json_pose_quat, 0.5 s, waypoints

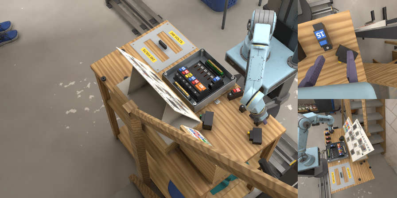R 432 393 106, -30 30 -91, 8 95 29, 54. Base. Camera 1255 812 1613, -27 -47 -84, -81 59 -6
{"arm": {"position": [0.432, 0.393, 0.106], "rotation": [0.155, -0.019, -0.976, -0.150], "gripper": 0.054}, "base": [0.000, 0.000, 0.000]}

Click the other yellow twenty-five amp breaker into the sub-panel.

{"arm": {"position": [0.504, 0.389, 0.059], "rotation": [0.352, -0.319, -0.865, -0.163]}}
